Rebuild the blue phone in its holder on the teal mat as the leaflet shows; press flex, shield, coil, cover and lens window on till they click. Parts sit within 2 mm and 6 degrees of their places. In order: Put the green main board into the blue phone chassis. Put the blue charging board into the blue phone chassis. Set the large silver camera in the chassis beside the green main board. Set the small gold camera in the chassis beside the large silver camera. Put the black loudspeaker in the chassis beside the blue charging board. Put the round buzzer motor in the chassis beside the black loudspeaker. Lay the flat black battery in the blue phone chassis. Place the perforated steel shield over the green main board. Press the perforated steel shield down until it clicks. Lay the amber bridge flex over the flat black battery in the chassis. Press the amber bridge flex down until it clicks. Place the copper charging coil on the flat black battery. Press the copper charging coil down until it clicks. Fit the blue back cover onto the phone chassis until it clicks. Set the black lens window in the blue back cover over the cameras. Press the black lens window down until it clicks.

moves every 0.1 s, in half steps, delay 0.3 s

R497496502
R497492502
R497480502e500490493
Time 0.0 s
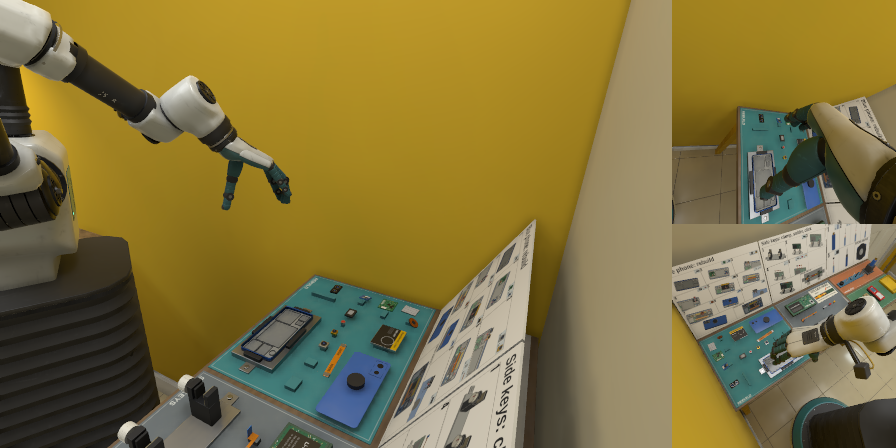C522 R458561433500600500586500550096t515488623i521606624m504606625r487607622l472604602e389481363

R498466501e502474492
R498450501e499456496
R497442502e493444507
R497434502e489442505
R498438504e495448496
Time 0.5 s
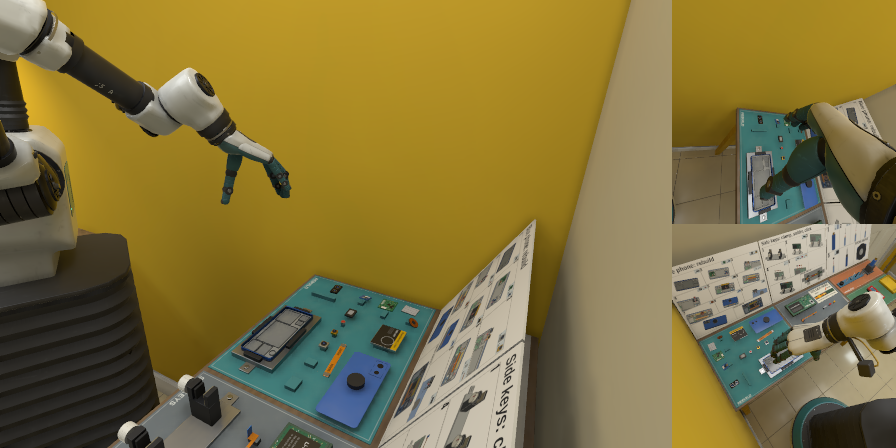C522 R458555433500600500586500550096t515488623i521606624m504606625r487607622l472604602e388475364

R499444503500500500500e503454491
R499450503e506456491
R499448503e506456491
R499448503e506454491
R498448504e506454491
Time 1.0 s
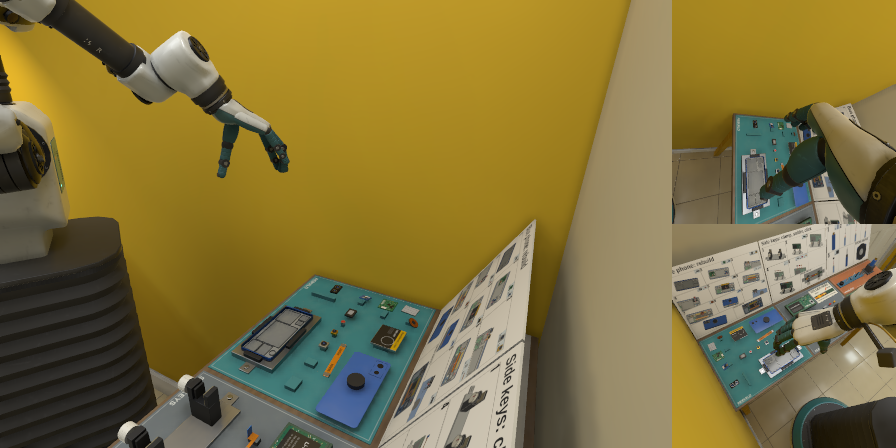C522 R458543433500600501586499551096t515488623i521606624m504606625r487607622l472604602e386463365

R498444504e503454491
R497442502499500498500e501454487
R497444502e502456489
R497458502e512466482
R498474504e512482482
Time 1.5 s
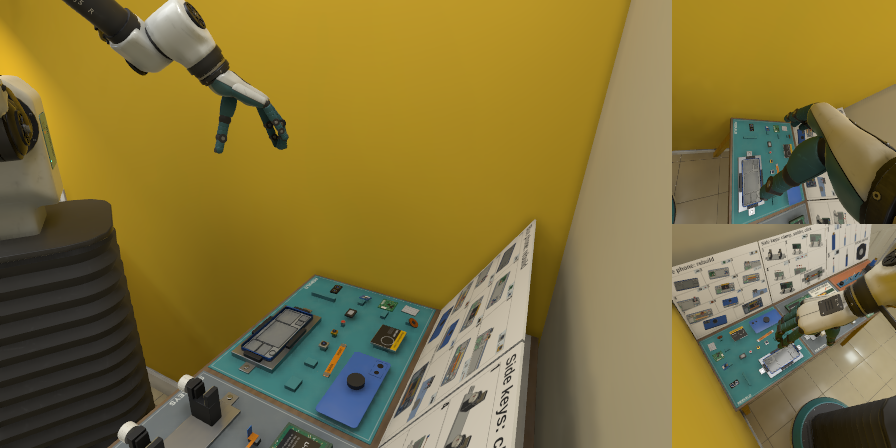C522 R458529433501600501586499551096t515488623i521606624m504606625r487607622l472604602e385448365

Re510498486
hold
R499498503500500500500
hold
hold
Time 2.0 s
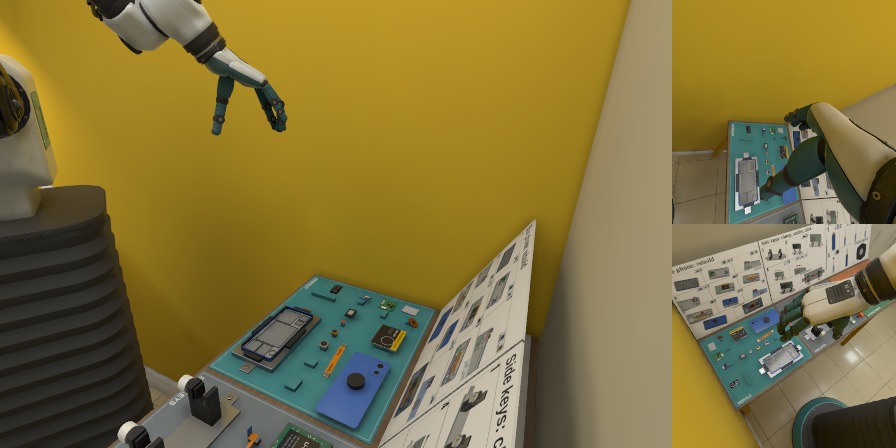C522 R458524433501600501586499551096t515488623i521606624m504606625r487607622l472604602e387442364

hold
hold
hold
R502498506502498499500
R504500507503496498500
R507502507503494498500
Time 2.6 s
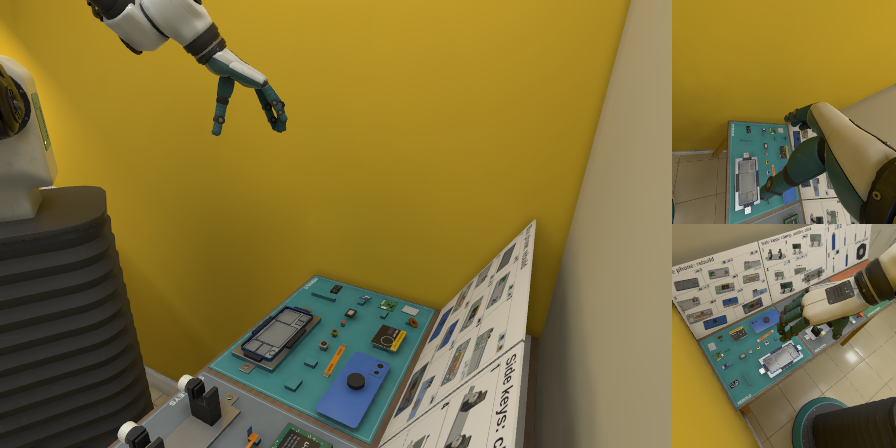C522 R458524433501600501586499551096t515488623i521606624m504606625r487607622l472604602e387442364

R508504509502492496500
R510504510504492495500
R512506514506490494500
R513508513507490493500
R515510514507488493500
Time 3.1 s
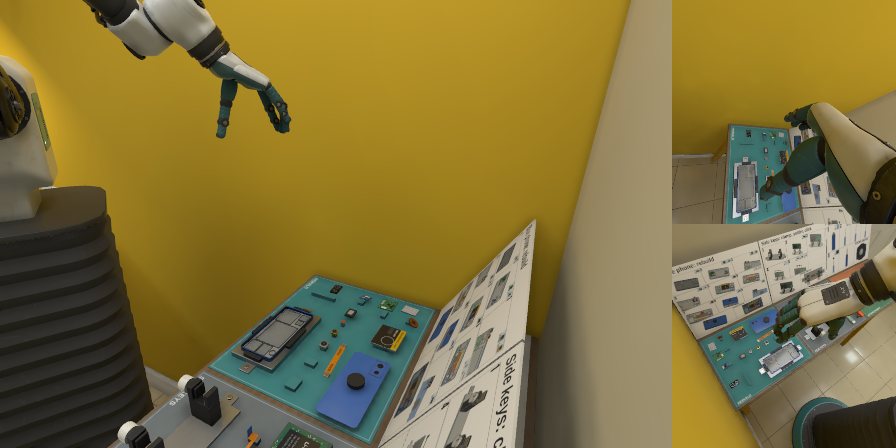C522 R460525434504600503583495555096t515488623i521606624m504606625r487607622l472604602e391446360

R515510514509488492500
R516510516510488490500
R514512517512490489500
R516514516514490488500
R515514514514490485500
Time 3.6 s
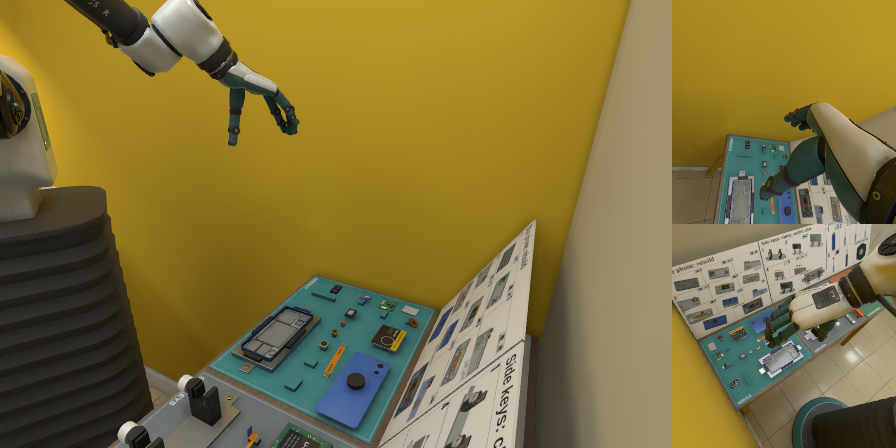C522 R464528437509599511577486562096t515488623i521606624m504606625r487607622l472604602e399457352

R513514513514490485500
R513516513516490484500
R512518511518492483500
R511518509518494483500
R509518506518496483500
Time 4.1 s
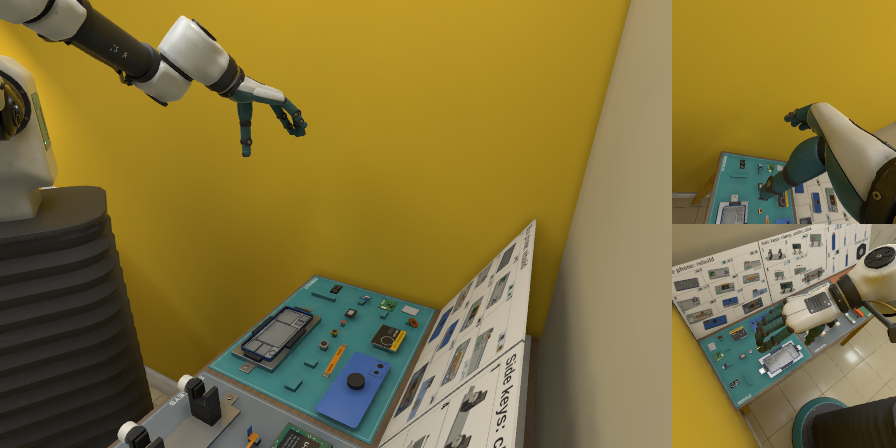C522 R468532440519595523569470566096t515488623i521606624m504606625r487607622l472604602e407475342

R508518504518496480500
R505520504520498479500
R503522501520502479500
R501522497518504480500
R498524494517506482500
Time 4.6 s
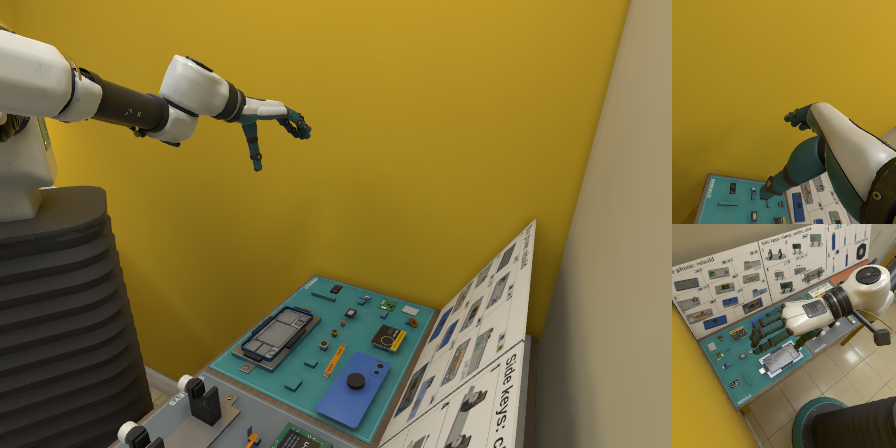C522 R471536441532587538561450562096t515488623i521606624m504606625r487607622l472604602e409501334

R498528489517508482500
R498536482515514483500
R498544475513518484500
R499554467509524489500e445606501
R500568454507532493500e438592501
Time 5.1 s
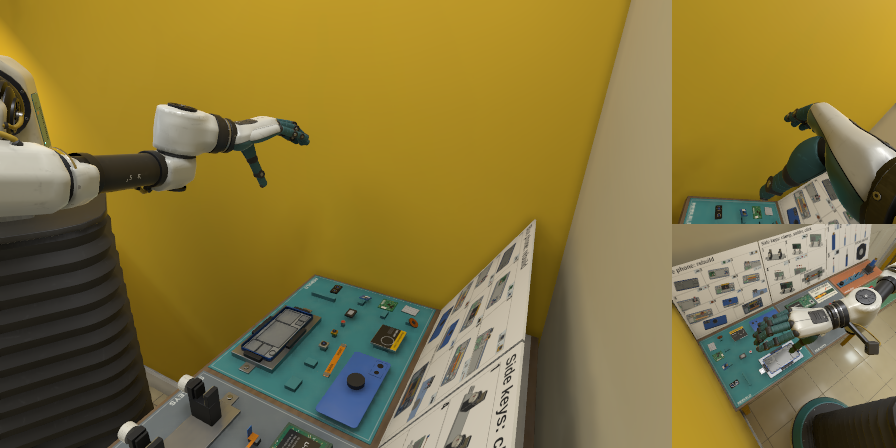C522 R471543439547574548555433550096t515488623i521606624m504606625r487607622l472604602e403527331

R503580440505540497500e433578502
R497586432503542498500e426570502
R489586427503542498500e423560501
R478578428502542496500e420548503
R470570431502540496500
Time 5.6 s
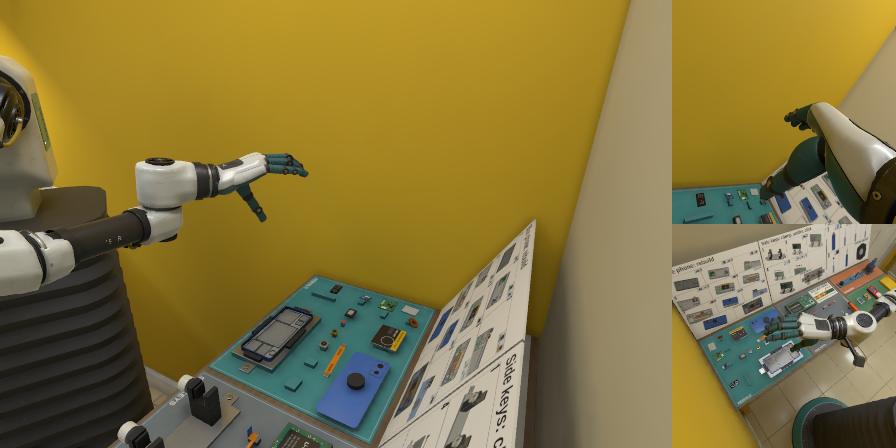C522 R472557427562568539561427531096t515488623i521606624m504606625r487607622l472604602e392546331

R463564435499536496500
R460558438498532494500
R456550443498530494500
R455542448498526494500
R455536455497524495500
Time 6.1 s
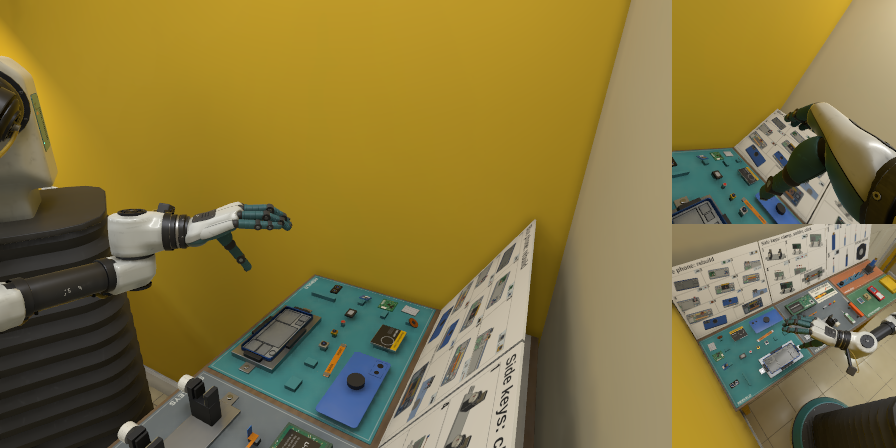C522 R465577406575564515564424507096t515488623i521606624m504606625r487607622l472604602e368560332

R456530460496520493500
R459526465496520493500
R463520470497516495500
R467514476498514497500
R473510482498510497500
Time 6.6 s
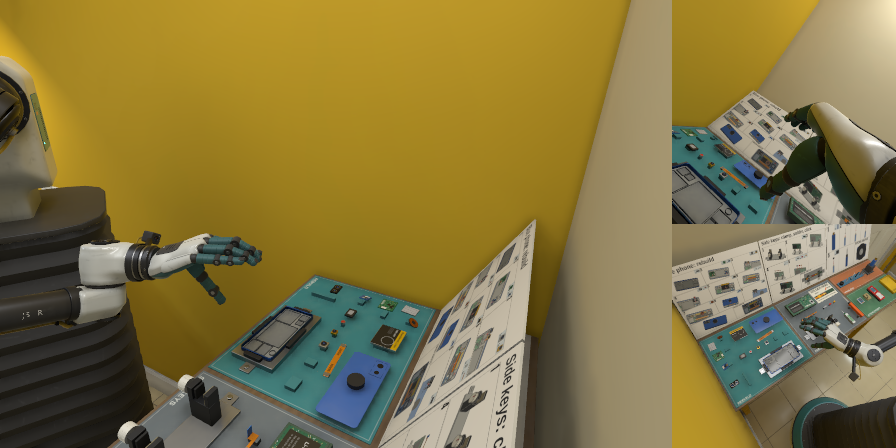C522 R454586394580560498560420497096t515488623i521606624m504606625r487607622l472604602e353563334

R479508487498508497500
R487506492
hold
hold
R501498504
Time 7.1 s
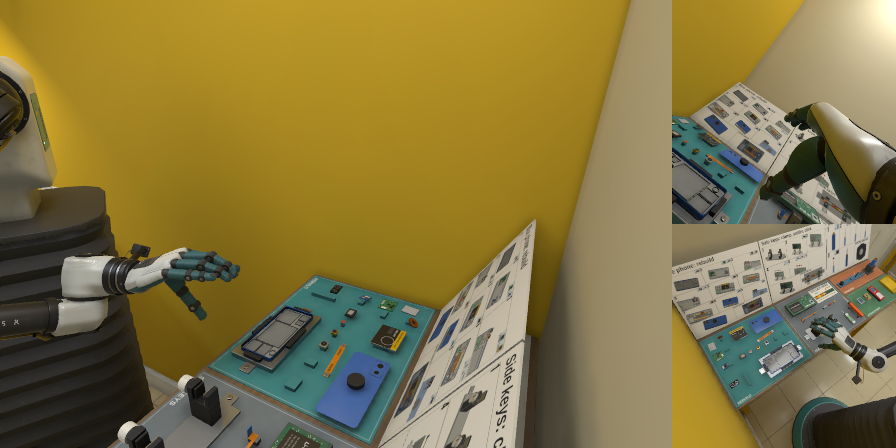C522 R448589388581558491557418493096t515488623i521606624m504606625r487607622l472604602e346563335

hold
hold
hold
hold
R502496506
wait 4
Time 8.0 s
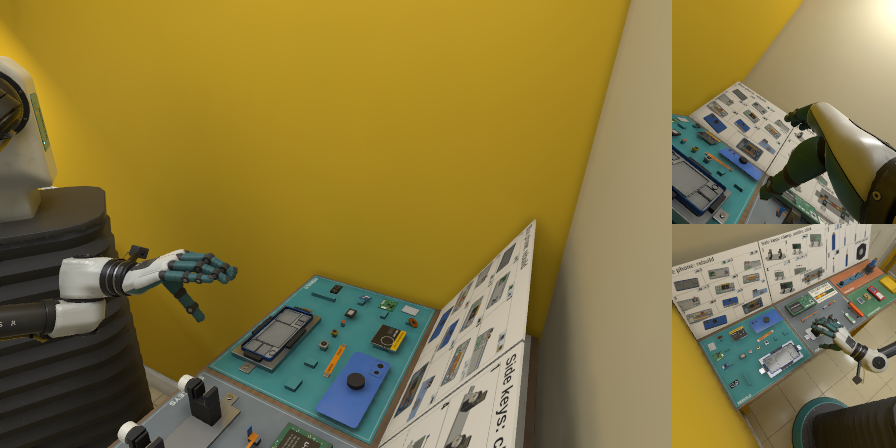C522 R448589388581558491557418493096t515488623i521606624m504606625r487607622l472604602e346563335

B499496506
B496490518
B493483531
B491476542
B490470551
B488465558
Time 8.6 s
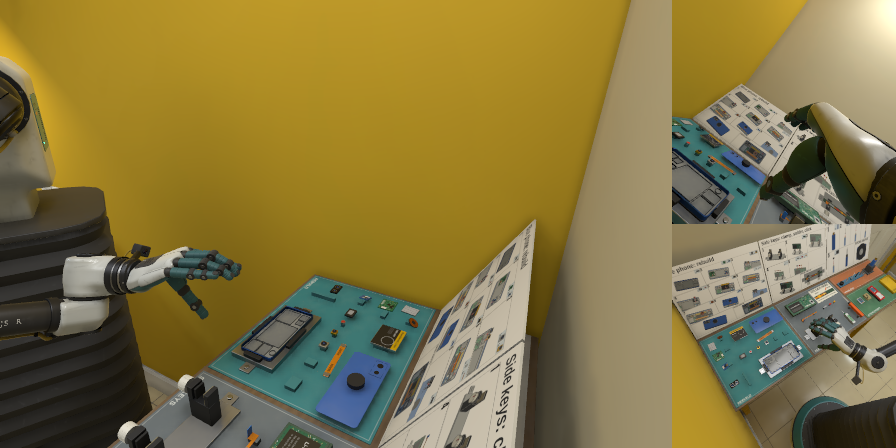C522 R450588391582558494557418496096t515488623i521606624m504606625r487607622l472604602e351563331

B488463562
B488462564
B488464564
B488466560
B490470552
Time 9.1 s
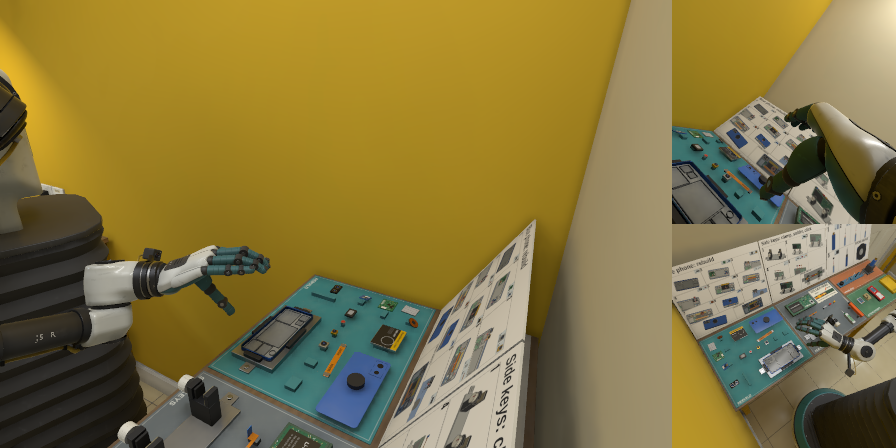C522 R463589397581558511557418508096t515488623i521606624m504606625r487607622l472604602e377563320

B491475543
B493481532
B496488520
hold
hold
